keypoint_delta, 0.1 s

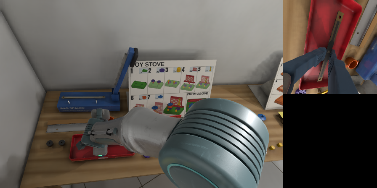R -101 722 298, -4 96 29, -11 -29 95, 12. Base. Camera 752, 7 78 63, 100 -9 0

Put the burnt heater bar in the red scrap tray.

R501510499498498505499501497 B500500500
